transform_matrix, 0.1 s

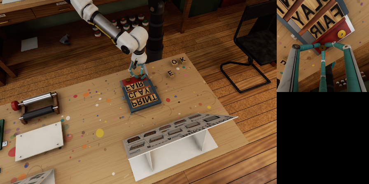R 194 -530 23, 2 0 -100, -96 27 -2, 19, tips 0 -17 198, 13 6 198, -13 9 198. Base. Camera 559 -1060 839, -32 44 -84, 83 55 -3
matrix: -0.266 -0.964 0.019 0.194 -0.964 0.266 0.001 -0.530 -0.006 -0.018 -1.000 0.023; gripper: 0.019; thumb: 0.000 -0.017 0.198; index: 0.013 0.006 0.198; middle: -0.013 0.009 0.198
base: 0.000 0.000 0.000

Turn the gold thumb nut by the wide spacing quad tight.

matrix: -0.573 -0.820 0.021 0.195 -0.820 0.573 0.003 -0.527 -0.015 -0.016 -1.000 0.023; gripper: 0.004; thumb: 0.000 -0.002 0.193; index: -0.012 0.004 0.189; middle: 0.005 -0.008 0.189
